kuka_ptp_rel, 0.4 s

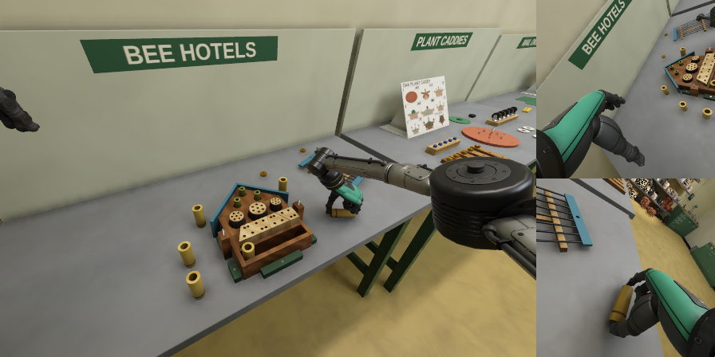R joints 90 21 -113 48 73 -89 128, 613 -300 24, 1 1 -100, -11 -99 -1, 52, tips 15 1 125, 15 93 125, 6 45 63, -10 42 56, -22 42 51. L joints 107 85 -61 117 94 -91 24, 410 331 396, 0 0 -100, -99 16 0, 96, tips 15 12 123, 21 -106 124, 4 -106 125, -13 -107 122, -28 -104 102. Torso joints 272. Base. Head -5 31. Camera 132 -8 521, 80 -8 -59, -9 -100 1

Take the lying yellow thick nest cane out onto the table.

R: PTP_REL {A1 0.01, A2 0.02, A3 0.00, A4 0.05, A5 -0.01, A6 -0.01, A7 0.03}
R: GRIP(57.5)
R: SET_thumb({thumb_x 0.0, thumb_y -3.7, thumb_z 0.0})
R: SET_index({index_x -0.1, index_y 2.7, index_z 0.0})
R: SET_middle({middle_x 0.0, middle_y -1.4, middle_z 7.2})
R: SET_ring({ring_x 0.1, ring_y -2.1, ring_z 6.1})
R: SET_little({little_x 0.5, little_y -1.5, little_z 5.4})
